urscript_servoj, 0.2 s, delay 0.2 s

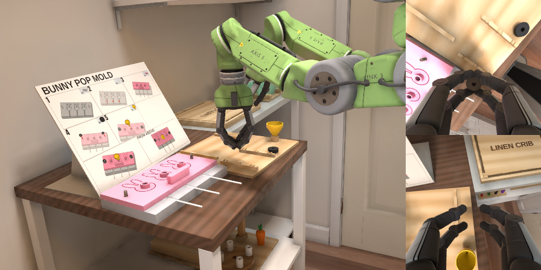R joints 2 -34 85 67 138 110 -121, 543 -241 124, 46 -12 -88, -16 -99 5, 23, tips 18 -19 147, 18 19 146, -18 20 147, -18 -20 146. L joints -23 -22 89 44 57 -144 110, 453 38 85, 0 0 -100, -87 -49 0, 0, tips 19 7 145, 18 -6 145, -18 -6 145, -18 8 145. Torso joints 743. Base. Camera 29 862 396, 51 -81 -30, -86 -51 -7
servoj([0.0362, -0.5875, 1.4807, 1.1738, 2.4161, 1.9228, -2.1069]) # right
rq_move(209) # right
set_thumb([0.018, -0.019, 0.147]) # right
set_index([0.018, 0.019, 0.146]) # right
set_middle([-0.018, 0.020, 0.147]) # right
set_ring([-0.018, -0.020, 0.146]) # right
servoj([-0.4049, -0.3810, 1.5489, 0.7738, 0.9981, -2.5171, 1.9178]) # left
rq_move(255) # left
set_thumb([0.019, 0.007, 0.145]) # left
set_index([0.018, -0.006, 0.145]) # left
set_middle([-0.018, -0.006, 0.145]) # left
set_ring([-0.018, 0.008, 0.145]) # left
set_torso([0.743])
set_base([0.000, 0.000, 0.0000])

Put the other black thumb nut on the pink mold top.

servoj([-0.1566, -0.6068, 1.5322, 1.1873, 2.0489, 2.5409, -2.4201]) # right
set_index([0.018, 0.020, 0.146]) # right
set_middle([-0.018, 0.020, 0.146]) # right
servoj([-0.1365, -0.2682, 1.4833, 0.7199, 0.9871, -2.5067, 2.2759]) # left
set_thumb([0.019, 0.001, 0.142]) # left
set_index([0.018, 0.005, 0.140]) # left
set_middle([-0.018, 0.004, 0.141]) # left
set_ring([-0.018, -0.003, 0.140]) # left
set_torso([0.744])
set_base([0.000, 0.000, 0.0001])
